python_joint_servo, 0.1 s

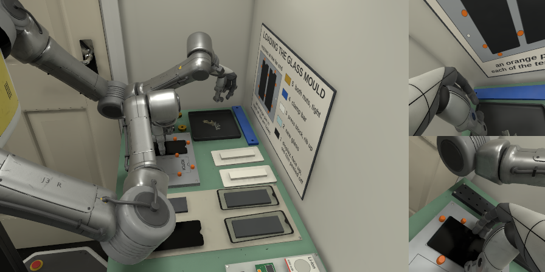R joints 54 14 -72 106 52 -62 6, 453 192 16, 0 -1 -100, 1 100 -1, 54, tips 13 16 134, 26 85 135, 7 87 135, -11 47 60. L joints 31 19 -9 99 -3 -101 47, 685 338 86, 0 -1 -100, -82 -57 0, 5, tips 17 -35 122, 19 -66 124, 7 -46 80, -11 -43 71. Torso joints 721. Base. Camera 458 -594 611, 14 80 -58, 99 -15 2
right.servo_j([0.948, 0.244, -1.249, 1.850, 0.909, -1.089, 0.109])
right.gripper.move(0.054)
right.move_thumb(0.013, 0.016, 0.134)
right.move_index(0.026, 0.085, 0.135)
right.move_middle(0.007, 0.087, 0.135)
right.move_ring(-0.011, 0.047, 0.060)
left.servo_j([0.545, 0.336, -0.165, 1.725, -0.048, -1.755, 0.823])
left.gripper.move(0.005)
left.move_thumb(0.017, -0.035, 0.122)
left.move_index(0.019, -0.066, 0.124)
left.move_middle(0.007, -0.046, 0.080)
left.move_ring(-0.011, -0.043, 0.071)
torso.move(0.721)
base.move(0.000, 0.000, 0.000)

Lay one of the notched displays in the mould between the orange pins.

right.servo_j([0.950, 0.242, -1.251, 1.848, 0.911, -1.092, 0.109])
right.gripper.move(0.039)
right.move_thumb(0.013, 0.021, 0.134)
right.move_index(0.026, 0.086, 0.135)
right.move_middle(0.007, 0.085, 0.135)
right.move_ring(-0.011, 0.046, 0.062)
left.move_middle(0.007, -0.047, 0.080)
left.move_ring(-0.011, -0.043, 0.070)
